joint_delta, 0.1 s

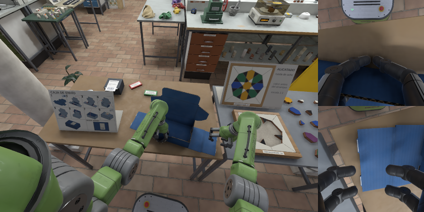R joints 13 -7 56 45 55 -118 -55, 513 -235 45, 3 25 -97, 12 96 26, 44, tips 18 -30 130, 18 30 131, -18 30 131, -18 -30 130. L joints -12 -9 59 40 48 -121 -37, 464 88 21, -15 -8 -99, 1 100 -8, 2, tips 18 9 147, 18 -8 146, -18 -11 147, -18 9 146. Torso joints 763. Base. Camera 102 15 803, 60 14 -78, 22 -97 0

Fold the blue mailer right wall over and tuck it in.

R494507459502457548472499i500500500m500500500r500500500 L502512481485498506495501t500500500i500499500m500496501r500530507 B500500500
